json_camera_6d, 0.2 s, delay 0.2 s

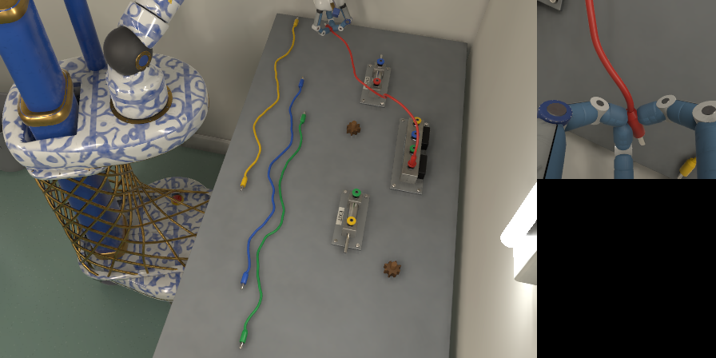R 190 -439 1681, 17 66 73, -92 -17 36, 6, tips 0 -7 130, 12 12 131, -9 1 128. Base. Camera 1174, 0 -58 -82
{"arm": {"position": [0.190, -0.439, 1.681], "rotation": [-0.362, 0.735, -0.573, -0.916, -0.168, 0.363], "gripper": 0.006, "thumb": [0.000, -0.007, 0.130], "index": [0.012, 0.012, 0.131], "middle": [-0.009, 0.001, 0.128]}, "base": [0.000, 0.000, 0.000]}

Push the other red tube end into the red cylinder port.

{"arm": {"position": [0.220, -0.399, 1.617], "rotation": [-0.250, 0.663, -0.706, -0.780, 0.294, 0.552], "gripper": 0.000, "thumb": [0.000, 0.003, 0.122], "index": [-0.004, -0.002, 0.117], "middle": [0.004, -0.002, 0.119]}, "base": [0.000, 0.000, 0.000]}
